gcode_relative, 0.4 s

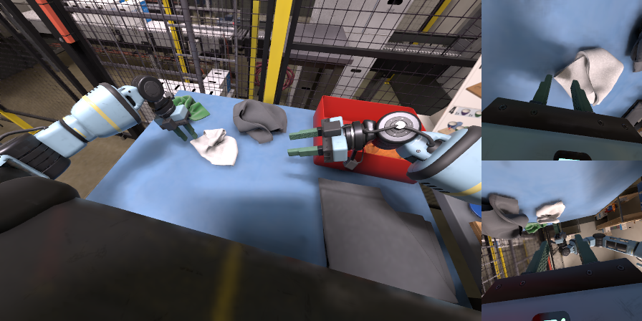R 509 -50 162, -1 90 -44, -100 -1 0, 50. L 561 321 44, 6 -35 -94, 14 -93 35, 38. Base. Head 14 54. Camera 185 18 500, 56 14 -81, 25 -97 0

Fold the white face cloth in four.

T2 G91 G1 X0.6 Y-1.8 Z-19.6
